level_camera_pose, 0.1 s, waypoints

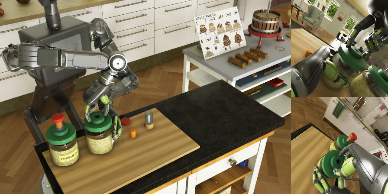R -193 725 959, -1 100 1, -86 0 -52, 30, tips 14 16 124, 16 77 126, 6 45 63, -10 42 56, -22 41 51. L -186 807 969, -39 27 -88, -90 10 43, 96, tips 15 16 122, 21 -109 123, 4 -103 126, -13 -99 122, -28 -105 102. Base. Camera 888, -1 56 83, 100 2 0
R452681490499600501414500448030t500500500i500500500m500500500r500500500l500500500 L453702492461527412410510543096t500500500i500500500m500500500r500500500l500500500 B500500500

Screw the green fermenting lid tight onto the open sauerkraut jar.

R452681490500600501415500448039t500491500i500508500m500500503r500499501 L453702492460527412411510544092t496484503i500515504m500509501r500505501
